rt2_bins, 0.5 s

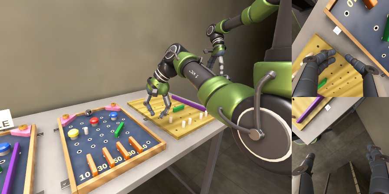R 684 -52 185, 0 0 -100, 100 0 0, 126, tips 0 -75 146, 12 74 147, -12 74 147. L 374 337 69, -1 -2 -100, 34 94 -2, 22, tips 0 20 146, 12 -19 147, -12 -19 147. Base. Camera -129 412 336, 93 -5 -36, -5 -100 0

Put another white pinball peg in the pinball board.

0 128 128 128 128 128 128 0 128 128 128 128 128 128 128 128 128 138 41 128 132 127 128 210 128 128 128 128 128 128 128 128 128 128 128 128
